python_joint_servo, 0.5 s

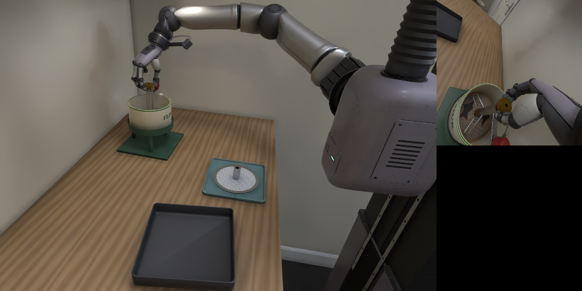R joints 125 50 42 62 -33 -61 -56, 589 -304 1066, -2 -2 -100, 66 75 -3, 24, tips 14 20 104, 20 56 105, 6 56 105, -8 36 47. Torso joints 797. Base. Camera 327 477 1359, 4 -85 -52, -99 -9 7
arm.servo_j([2.176, 0.865, 0.737, 1.077, -0.572, -1.068, -0.980])
arm.gripper.move(0.024)
arm.move_thumb(0.014, 0.020, 0.104)
arm.move_index(0.020, 0.056, 0.105)
arm.move_middle(0.006, 0.056, 0.105)
arm.move_ring(-0.008, 0.036, 0.047)
torso.move(0.797)
base.move(0.000, 0.000, 0.000)

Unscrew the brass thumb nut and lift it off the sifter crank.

arm.servo_j([1.958, 0.722, 0.887, 0.665, -0.425, -1.465, -1.456])
arm.gripper.move(0.008)
arm.move_thumb(0.014, 0.033, 0.101)
arm.move_index(0.019, 0.051, 0.104)
arm.move_middle(0.005, 0.051, 0.103)
